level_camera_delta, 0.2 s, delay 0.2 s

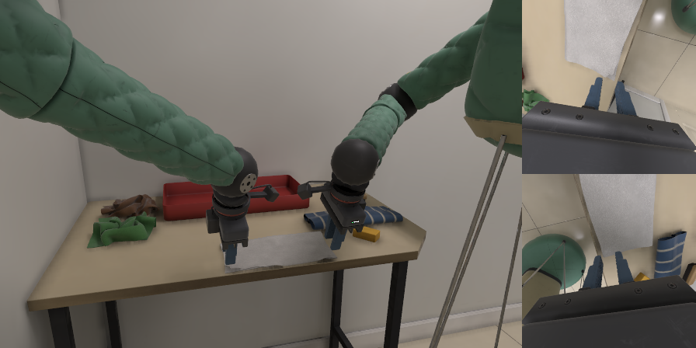R 159 364 739, -8 94 34, -25 -35 90, 24. L -67 366 681, -9 93 35, 24 36 -90, 25. Base. Camera 417, 0 28 96, 100 0 0

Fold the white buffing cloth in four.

R467490532490471491504 L501495501493471491503 B500500500
